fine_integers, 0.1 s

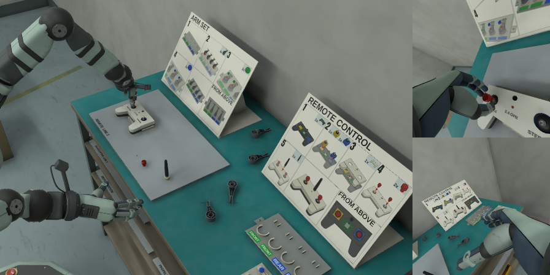R 511 -129 263, 41 82 -40, 86 -50 -13, 81, tips 13 -10 103, 18 89 104, 3 90 105, -11 90 102. L 436 501 64, -1 -1 -100, 4 -100 1, 24, tips 13 -21 104, 20 -58 105, 5 -57 105, -8 -34 55. Base. Camera 715 -875 1099, -1 75 -66, 100 1 0
51080,-12899,26306,-19546,-10152,-11668,8060,1251,-1033,10330,1776,8897,10428,330,8962,10529,-1056,8989,10218,43573,50062,6385,31349,629,-96,2393,1255,-2103,10427,1994,-5775,10526,491,-5737,10502,-833,-3357,5538,0,0,0

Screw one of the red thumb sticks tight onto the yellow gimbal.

51081,-12872,26311,-19547,-10166,-11671,8060,1251,-1033,10330,1776,8897,10428,329,8961,10529,-1056,8988,10219,43599,50099,6361,30306,7987,-81,2381,1268,-2025,10425,1993,-5751,10504,493,-5774,10514,-831,-3359,5515,-2,1,-2
